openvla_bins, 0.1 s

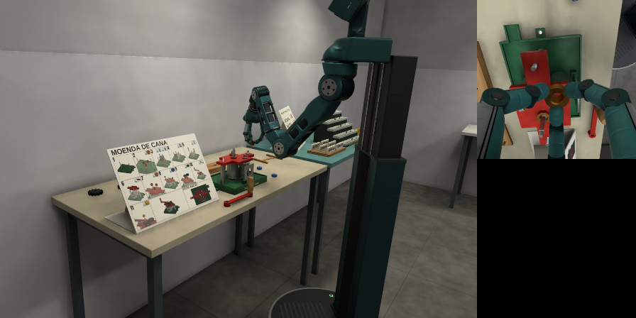R 66 -87 1709, -4 96 27, 30 27 -91, 22, tips 0 -19 151, 17 10 151, -17 10 151. Base. Camera 576, 4 -96 -27

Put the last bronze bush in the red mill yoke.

126 129 127 128 128 128 13 128 128 128 128 128 128 128 128 128 128 128 128
